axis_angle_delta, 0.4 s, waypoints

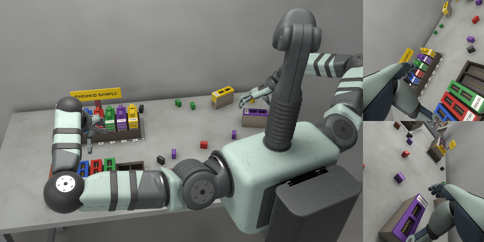R 515 -284 943, 0 0 -100, 49 87 0, 81, tips 13 -27 93, 18 105 94, 3 106 95, -11 107 91. L 454 379 1074, 0 0 -100, -87 50 -1, 81, tips 13 27 93, 18 -105 93, 4 -106 95, -11 -106 91. Base. Camera -448 472 1873, 70 -31 -64, -40 -92 0

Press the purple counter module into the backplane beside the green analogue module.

right position: 0.0 -0.2 -0.1; thumb: 0.0 0.0 0.1; index: 0.0 -0.1 0.1; middle: 0.0 -0.1 0.0; ring: 0.0 0.0 0.0
left position: 0.0 0.0 -0.1; rotation: -0.30 0.17 -0.94 0.2; thumb: 0.0 0.0 -0.1; index: 0.0 -0.1 0.0; middle: 0.0 0.0 0.0; ring: 0.0 0.0 0.0
base: 0.0 0.0 0.0
